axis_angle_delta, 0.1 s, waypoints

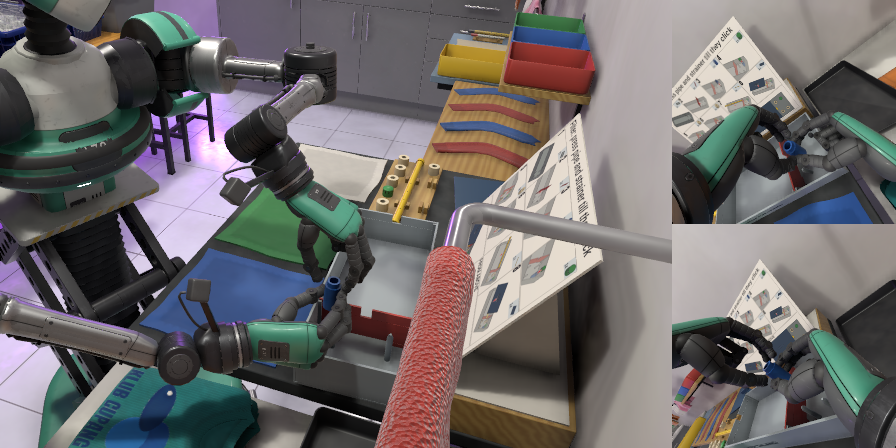R 617 75 155, -15 99 -4, 99 15 0, 14, tips 17 25 124, 23 55 126, 6 54 125, -10 43 56, -22 42 51. L 609 81 187, 6 2 -100, -92 -39 -7, 30, tips 15 -24 124, 23 -69 126, 7 -69 125, -10 -40 66, -21 -39 60. Base. Camera 969 -353 664, -53 63 -57, 75 66 4

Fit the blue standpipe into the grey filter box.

right position: -0.1 0.1 0.0; rotation: -0.12 0.99 -0.11 0.5; gripper: 0.0; thumb: 0.5 4.7 -2.4; index: -0.5 -2.6 -1.4; middle: -0.1 -2.1 -1.3; ring: 0.0 0.0 0.0; little: 0.0 0.0 0.0
left position: 0.1 0.0 -0.1; gripper: 3.0; middle: 0.0 0.0 0.0; ring: 0.0 0.0 0.0; little: 0.0 0.1 -0.1
base: 0.0 0.0 0.1
